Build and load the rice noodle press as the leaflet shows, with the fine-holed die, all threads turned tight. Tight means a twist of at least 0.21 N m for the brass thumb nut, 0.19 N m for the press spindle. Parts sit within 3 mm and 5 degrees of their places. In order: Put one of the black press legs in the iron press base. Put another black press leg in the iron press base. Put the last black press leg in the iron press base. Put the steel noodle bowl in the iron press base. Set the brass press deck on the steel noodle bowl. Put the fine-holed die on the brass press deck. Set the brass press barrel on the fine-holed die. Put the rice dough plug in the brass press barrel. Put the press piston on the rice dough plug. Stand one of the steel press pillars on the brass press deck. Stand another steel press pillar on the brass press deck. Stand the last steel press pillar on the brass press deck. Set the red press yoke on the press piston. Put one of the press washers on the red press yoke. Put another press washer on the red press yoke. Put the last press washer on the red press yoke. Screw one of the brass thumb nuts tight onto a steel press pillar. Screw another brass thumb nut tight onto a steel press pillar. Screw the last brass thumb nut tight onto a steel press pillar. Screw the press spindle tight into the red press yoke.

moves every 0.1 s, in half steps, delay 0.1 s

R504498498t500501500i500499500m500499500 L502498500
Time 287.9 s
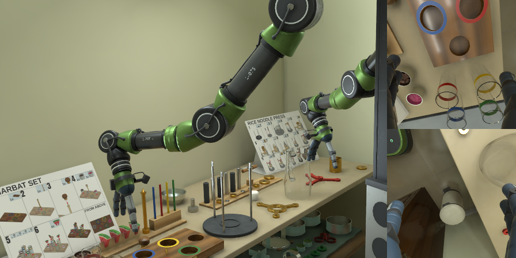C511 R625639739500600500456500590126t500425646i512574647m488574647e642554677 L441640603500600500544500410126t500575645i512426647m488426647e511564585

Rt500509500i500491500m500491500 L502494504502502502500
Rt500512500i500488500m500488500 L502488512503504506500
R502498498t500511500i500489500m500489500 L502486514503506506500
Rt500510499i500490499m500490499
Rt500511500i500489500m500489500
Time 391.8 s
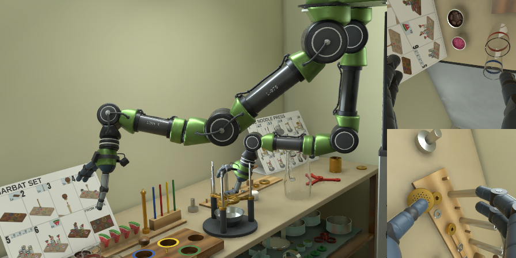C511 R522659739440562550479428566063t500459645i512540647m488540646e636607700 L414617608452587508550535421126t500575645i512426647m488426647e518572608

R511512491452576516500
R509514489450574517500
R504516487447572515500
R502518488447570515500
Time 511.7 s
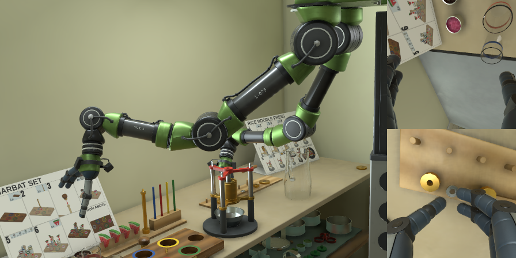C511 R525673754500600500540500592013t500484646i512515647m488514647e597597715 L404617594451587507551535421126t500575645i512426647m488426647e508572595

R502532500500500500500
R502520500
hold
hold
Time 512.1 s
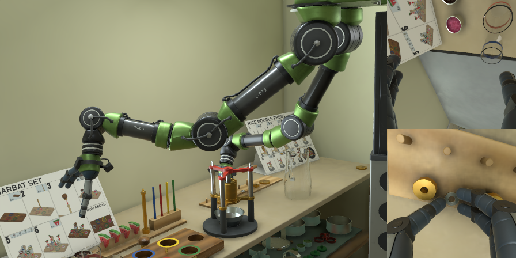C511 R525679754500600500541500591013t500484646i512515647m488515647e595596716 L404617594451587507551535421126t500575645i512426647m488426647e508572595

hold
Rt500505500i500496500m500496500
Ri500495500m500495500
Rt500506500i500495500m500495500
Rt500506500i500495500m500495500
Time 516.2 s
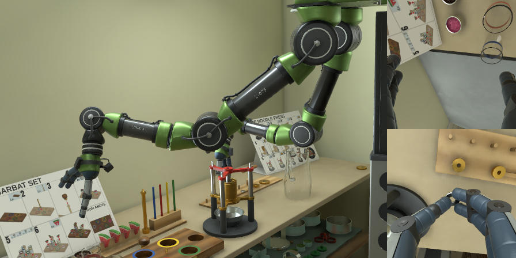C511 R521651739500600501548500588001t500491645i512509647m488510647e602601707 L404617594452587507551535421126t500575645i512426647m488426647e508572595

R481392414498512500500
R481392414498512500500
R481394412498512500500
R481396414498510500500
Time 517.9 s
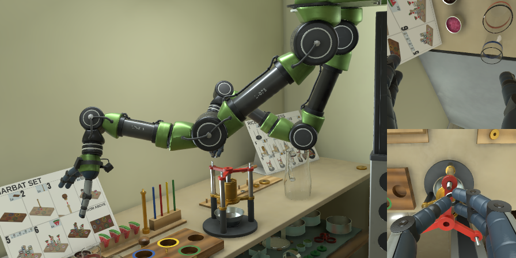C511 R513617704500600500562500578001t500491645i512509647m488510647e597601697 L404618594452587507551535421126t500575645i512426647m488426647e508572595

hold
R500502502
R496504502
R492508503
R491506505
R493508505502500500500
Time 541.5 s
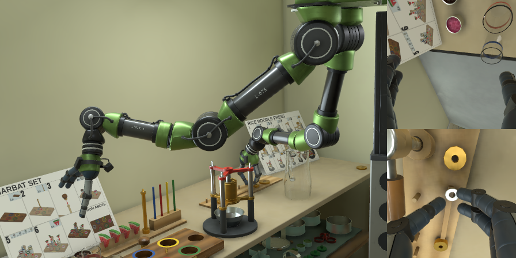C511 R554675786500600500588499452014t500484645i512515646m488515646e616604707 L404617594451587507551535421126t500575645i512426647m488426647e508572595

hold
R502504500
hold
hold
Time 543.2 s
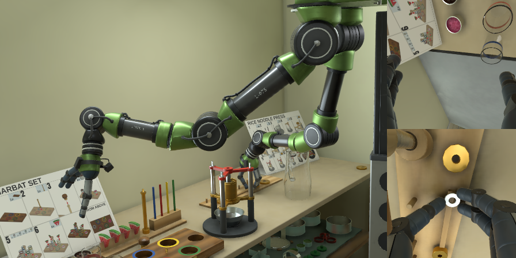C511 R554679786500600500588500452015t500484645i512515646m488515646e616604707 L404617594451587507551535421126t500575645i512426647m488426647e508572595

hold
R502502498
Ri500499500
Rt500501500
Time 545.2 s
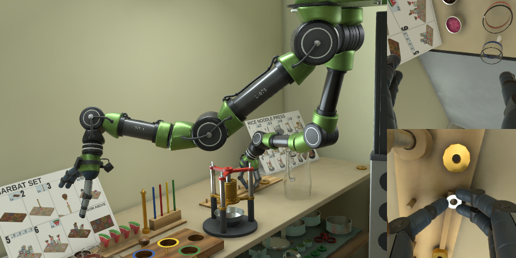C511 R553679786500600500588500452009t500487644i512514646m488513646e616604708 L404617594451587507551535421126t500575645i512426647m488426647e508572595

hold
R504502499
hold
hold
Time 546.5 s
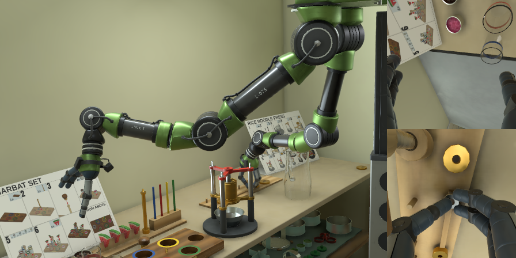C511 R554679786500600500588500452001t500492642i512510644m488509645e616604707 L404617594451587507551535421126t500575645i512426647m488426647e508572595

hold
hold
R502502498
hold
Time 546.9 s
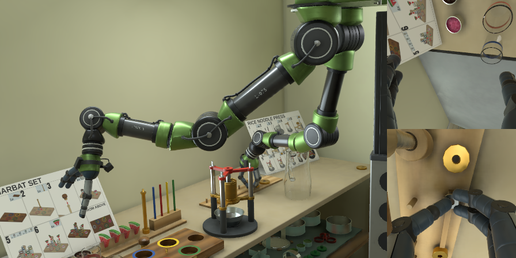C511 R554679786500600500588500452001t500492642i512510644m488509644e616604707 L404617594451587507551535421126t500575645i512426647m488426647e508572595

hold
R502500500
hold
hold
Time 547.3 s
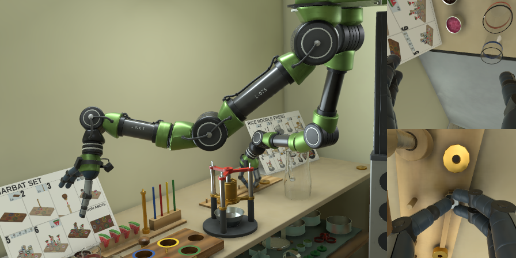C511 R554679786500600500588500452001t500492642i512510644m488509644e616604707 L404617594451587507551535421126t500575645i512426647m488426647e508572595

hold
R502498500
Rt500514493i500490496m500490496
hold
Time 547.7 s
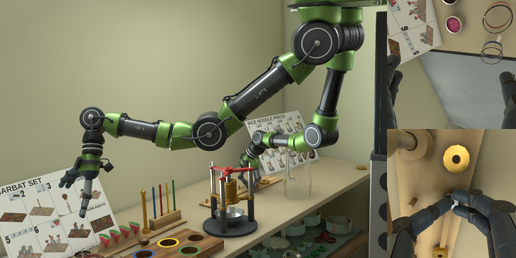C511 R554679786500600500588500452001t500492642i512510644m488509644e616604707 L404617594451587507551535421126t500575645i512426647m488426647e508572595

hold
Rt500511494i500492497m500492497
Rt500504498i500497499m500497499
Rt500499500i500501500m500501500
R502488498
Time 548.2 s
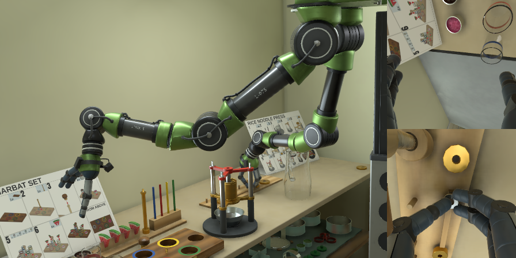C511 R554679786500600500588500452002t500491642i512510644m488509644e616604707 L404617594451587507551535421126t500575645i512426647m488426647e508572595

R502474498
R502450498t500501500i500499500m500499500
R502430500
R504426499498502500500
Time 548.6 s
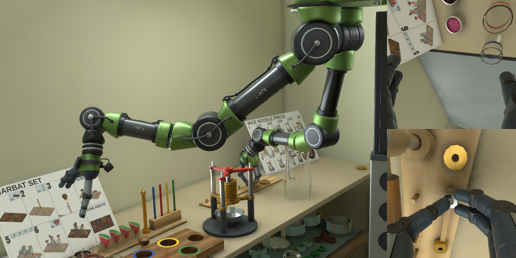C511 R554674786500600500588500452004t500490642i512511645m488510645e616604707 L404617594451587507551535421126t500575645i512426647m488426647e508572595

R504438499t500502499
R504472499
R504506499i500498499
R504520499m500498499
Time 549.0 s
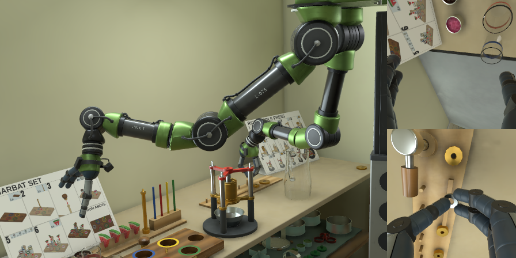C511 R554665786500600499587500451004t500490642i512511645m488510645e617604706 L404617594451587507551535421126t500575645i512426647m488426647e508572595

Rt500503499
hold
hold
Ri500498499
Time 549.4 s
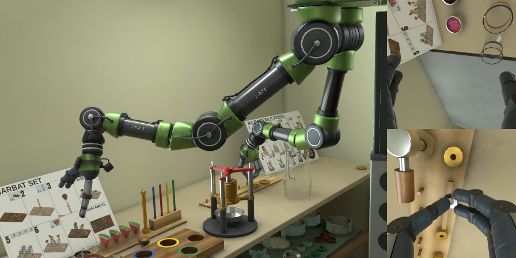C511 R554668786500600499587499451003t500490643i512511644m488510644e617604706 L404617594451587507551535421126t500575645i512426647m488426647e508572595

hold
Rt500504498
Rm500498499
hold
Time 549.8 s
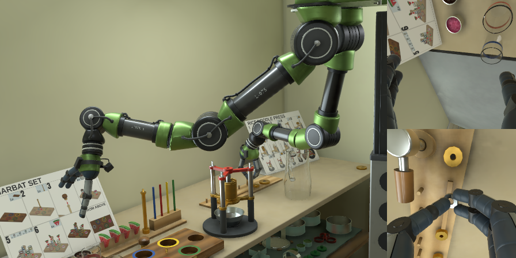C511 R554668786500600499587499451003t500490643i512510644m488510644e617604706 L404617594451587507551535421126t500575645i512426647m488426647e508572595

R501500496
R504500485t500504498
R508502471
R513506456t500505497
R515508446i500497499
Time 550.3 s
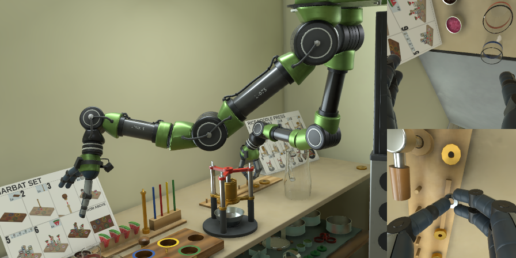C511 R554668784500600499587499451003t500490642i512511644m488510644e618605704 L404617594451587507551535421126t500575645i512426647m488426647e508572595

R516512439
R516514437
R516516437
R515522442t500506498m500497500
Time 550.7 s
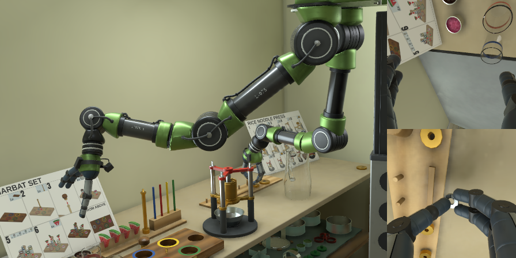C511 R557670775500600499587499451003t500490642i512511644m488510644e622606697 L404617594451587507551535421126t500575645i512426647m488426647e508572595

R514534454m500496499
R512544466t500497502i500502501m500502501
R508548481t500492504i500505502m500505502
R505544491t500490504m500506502
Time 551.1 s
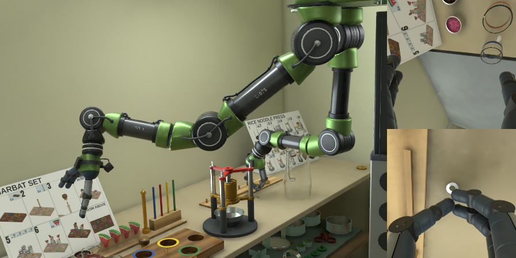C511 R559675767500600499587499451000t500495640i512508644m488508644e626607691 L404617594451587507551535421126t500575645i512426647m488426647e508572595

R502536498t500493503i500504502m500505502
R502526500t500496502i500503501
R502516500t500498501i500502501
hold
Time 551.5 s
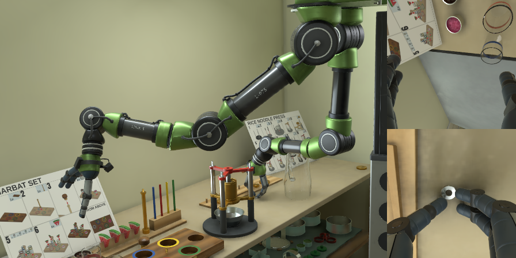C511 R559681766500600499587499451011t500485645i512514646m488514646e626607691 L404617594451587507551535421126t500575645i512426647m488426647e508572595

hold
R502500500
Rt500499500
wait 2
Rt500494501i500505500m500506500
Rt500493501m500507500
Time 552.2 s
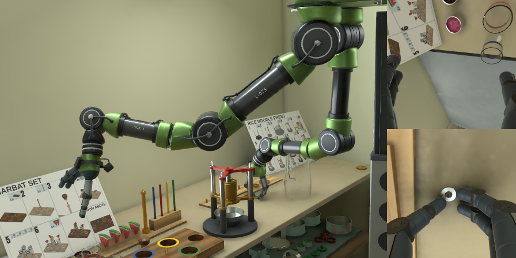C511 R559682766500600499587499451013t500484645i512515646m488514647e626607691 L404617594451587507551535421126t500575645i512426647m488426647e508572595

Rt500492501m500505500
hold
hold
Rm500499500
hold
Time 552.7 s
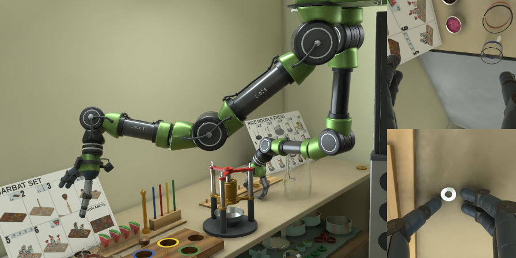C511 R559682766500600499587500451025t500478646i512520646m488519647e626607691 L404617594451587507551535421126t500575645i512426647m488426647e508572595

hold
R502494500t500504500i500495500m500496500
R502490500t500505500m500496500
R501486504t500505500i500496500
R501488508502498500500t500503499m500498499
R502490512t500508497i500494498m500493498
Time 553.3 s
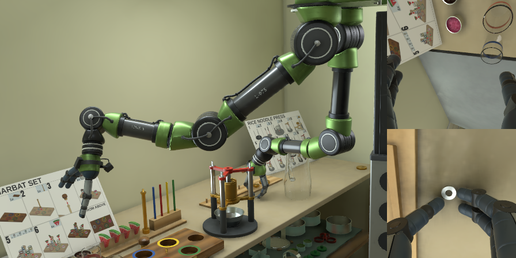C511 R559681766500600499587499451016t500482646i512515646m488516647e626607691 L404617594451587507551535421126t500575645i512426647m488426647e508572595

R504494514t500503499i500498499m500498499
Rt500506498i500495498m500496499
R503498506t500497501i500503501m500503501
hold
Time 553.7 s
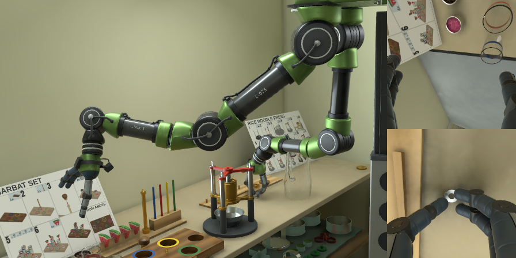C511 R559680768500600500588500452007t500488644i512511645m488512645e626607692 L404617594451587507551535421126t500575645i512426647m488426647e508572595

Rt500496502
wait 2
R502508500
R502518500
R502518500500502502500
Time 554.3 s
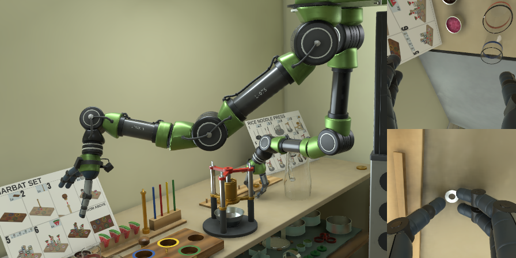C511 R559680768500600500588500452014t500484646i512515646m488515646e626607692 L404617594451587507551535421126t500575645i512426647m488426647e508572595

hold
hold
R502500500500500500500
hold
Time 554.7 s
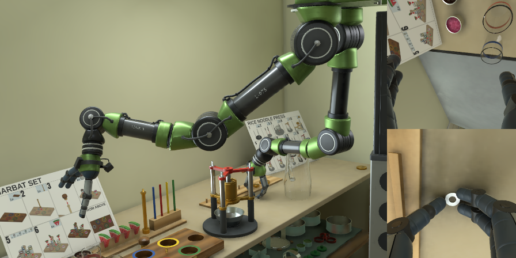C511 R559682768500600500587500451014t500484645i512515646m488515646e626607692 L404617594451587507551535421126t500575645i512426647m488426647e508572595

hold
Rt500505500i500496500m500496500
hold
Rt500505500i500496500m500496500
Rt500505500i500496500m500496500
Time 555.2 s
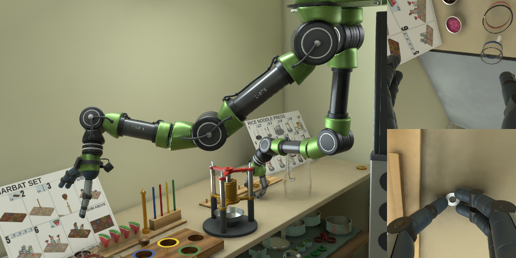C511 R559682768500600500587500452007t500487646i512512646m488512646e625607692 L404617594451587507551535421126t500575645i512426647m488426647e508572595

Rt500505500i500495500m500496500
Rt500505500i500501500m500501500
R502502500t500503499i500497499m500497499
Rt500510495i500491496m500491496
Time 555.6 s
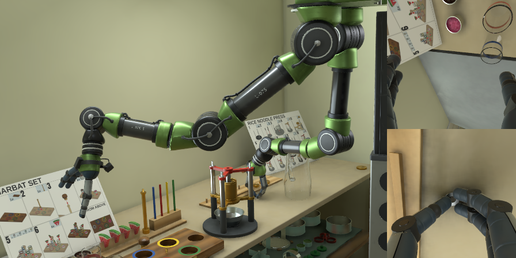C511 R559682768500600500587500452002t500492646i512511647m488511647e625607692 L404617594451587507551535421126t500575645i512426647m488426647e508572595

Rt500516490i500485493m500485493
Rt500519489i500483492m500483492
R502500500
hold
hold
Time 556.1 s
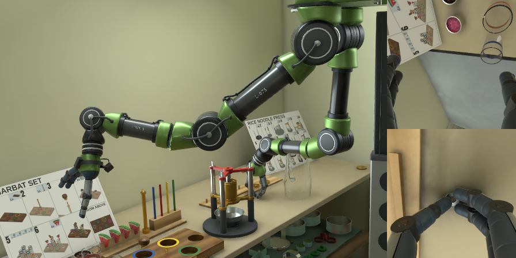C511 R559682768500600500587500452002t500492645i512511647m488511647e625607692 L404617594451587507551535421126t500575645i512426647m488426647e508572595

R502502500
hold
hold
R502500500
hold
hold
R502502500
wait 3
R502500500
hold
hold
R502502500
hold
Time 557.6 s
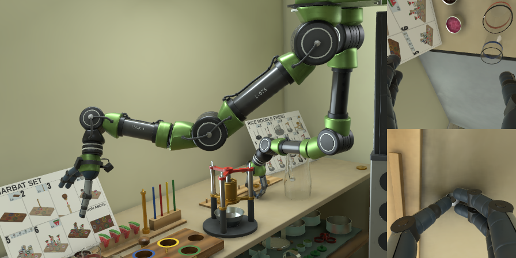C511 R559682768500600500587500452002t500492645i512511647m488511647e625607692 L404617594451587507551535421126t500575645i512426647m488426647e508572595

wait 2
R502490500
R502478500
R502460500500498500500
R502444498500494500500
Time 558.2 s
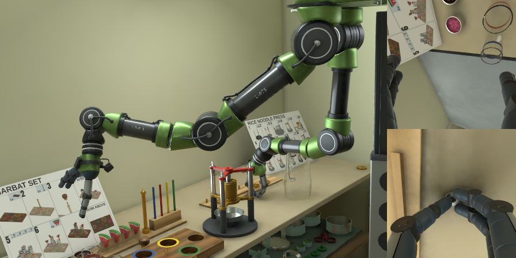C511 R559680768500600500587500452002t500492645i512511647m488511647e626607692 L404618594452587507551535421126t500575645i512426647m488426647e508572595

R501428490500490500500
R499412480500484500500
R495398464500478500500
R493390448498472500500
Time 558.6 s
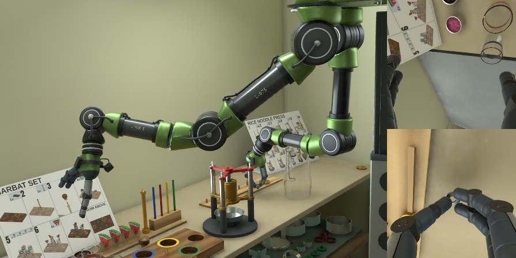C511 R559669766500600500590500457002t500492645i512511647m488511647e627607690 L404617594451587507551535421126t500575645i512426647m488426647e508572595

R491388433498466500500
R492392418498462500500
R488398407498458500500
R487406399500456500500
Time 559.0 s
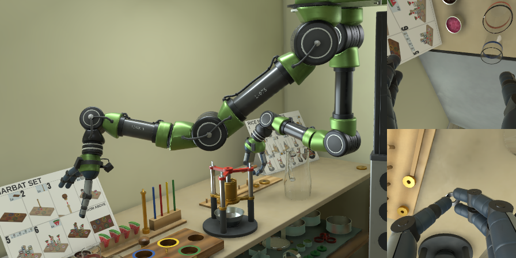C511 R557651755500600500597500475002t500492645i512510647m488511647e630607686 L404617594451587507551535421126t500575645i512426647m488426647e508572595

R486412391498454500500
R485418385498454500500
R485422383498452500500
R485426381498452500500
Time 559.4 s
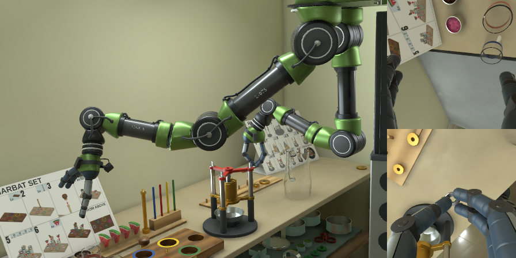C511 R554636738500600501600500500002t500492645i512510647m488511647e634607683 L404617594451587507551535421126t500575645i512426647m488426647e508572595

R485428379498450500500
R484432377498450498500
R482434377498450498500
R483436379498450500500
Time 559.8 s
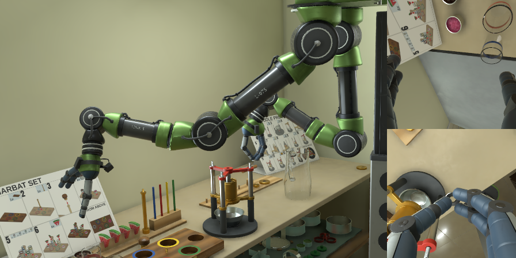C511 R552625718500600501596500527002t500492645i512510647m488511647e636606683 L404617594451587507551535421126t500575645i512426647m488426647e508572595

R483442385498450500500
R486450393498452500500
R489466411498456500500
R491482429496460501500
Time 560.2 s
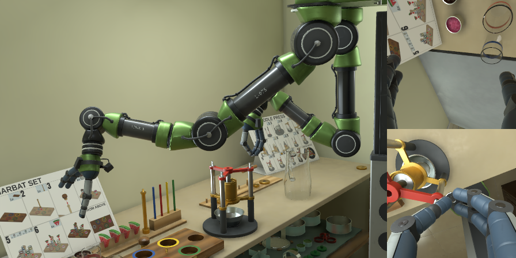C511 R549616700500600501585499552002t500492645i512510647m488511647e634607686 L404617594451587507551535421126t500575645i512426647m488426647e508572595

R494502454496472501500
R497514476498482500500
R501516492
R504510498498496500500
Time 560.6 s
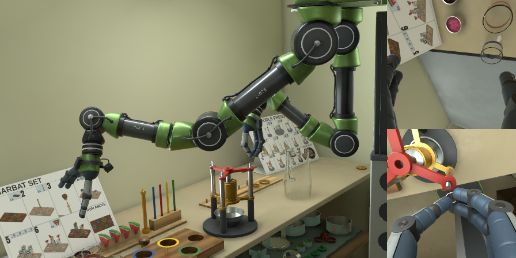C511 R547616692500600500576500565002t500492645i512510647m488511647e632607687 L404618594452587507551535421126t500575645i512426647m488426647e508572595

hold
hold
hold
R500500500
R498502502
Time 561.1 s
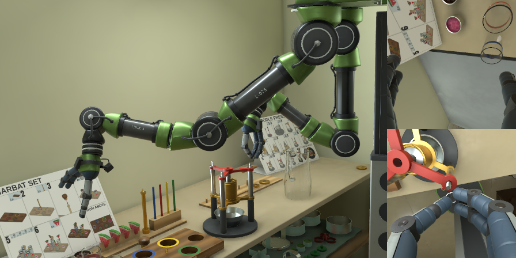C511 R547616692500600499575501566002t500492645i512510647m488511647e632607687 L404618594451587507551535421126t500575645i512426647m488426647e508572595

R496506502
R495508505502500500500
R493508505
R491508505
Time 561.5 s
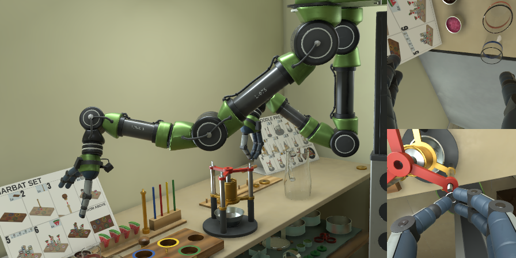C511 R546618693500600500575500566002t500492645i512510647m488511647e632607687 L404618594451587507551535421126t500575645i512426647m488426647e508572595

R492510503
R494512503
R498512502
R500510502
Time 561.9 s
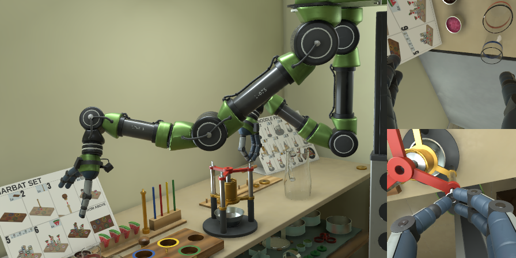C511 R545619693500600500575500566002t500492645i512510647m488511647e631607687 L404618594452587507551535421126t500575645i512426647m488426647e508572595

R502510502
R502510500
R502510500
R502510500
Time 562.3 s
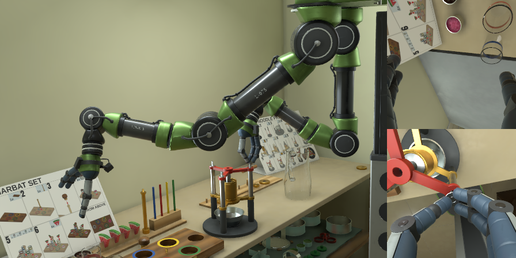C511 R545621693500600500575500566002t500492645i512510647m488511647e632607687 L404617594451587507551535421126t500575645i512426647m488426647e508572595

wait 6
R504500501
hold
hold
hold
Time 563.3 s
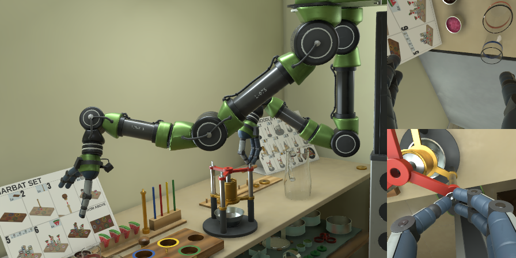C511 R545622693500600500575500566002t500492645i512510647m488511647e633607687 L404618594451587507551535421126t500575645i512426647m488426647e508572595

R502506502
R502514500t500514492i500487494m500487494
R502520500t500511495i500490496m500490496
R504520499t500508496i500492497m500492497
R504516501t500507497i500493497m500493497
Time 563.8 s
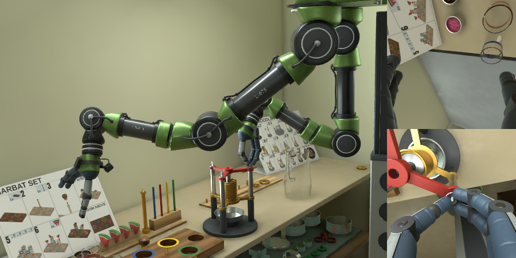C511 R544624693500600500575500566002t500492644i512511647m488511647e633607687 L404617594451587508551535421126t500575645i512426647m488426647e508572595

Rt500505498i500494498m500495498
Rt500504498i500495498
Rt500504499m500496499
Rt500503499i500496499
